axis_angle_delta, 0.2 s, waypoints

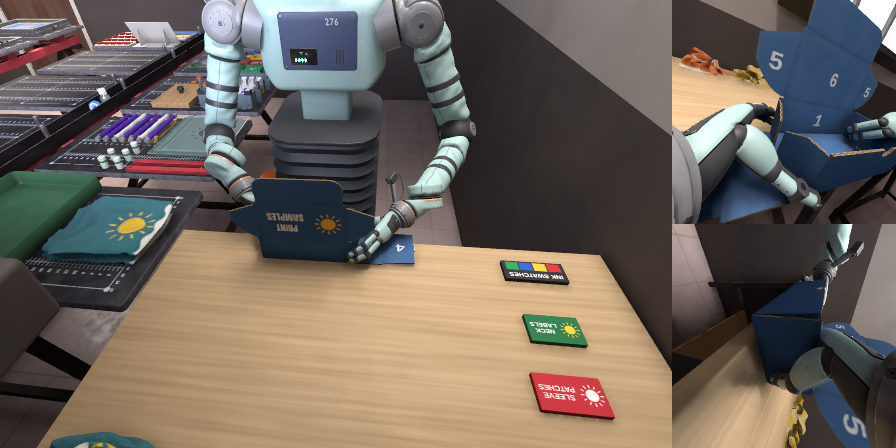R 455 -73 22, 68 5 -74, -3 100 4, 6, tips 10 29 104, 17 48 104, 3 48 105. L 429 109 22, 7 -91 -42, -99 -2 -12, 81, tips 13 21 98, 18 -102 96, 4 -100 100. Base. Camera 1010 164 562, -76 -11 -64, -12 99 -3

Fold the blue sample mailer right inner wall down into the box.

right position: 0.0 0.0 -1.1; rotation: 0.10 -0.87 0.49 1.0; gripper: 0.0; thumb: 0.2 0.9 -0.3; index: 0.0 -0.1 0.0; middle: 0.0 0.0 0.0
left position: 0.1 -0.1 -0.1; thumb: 0.0 -0.6 0.3; index: 0.0 0.2 0.1; middle: 0.0 0.1 0.1
base: 0.0 0.0 0.0
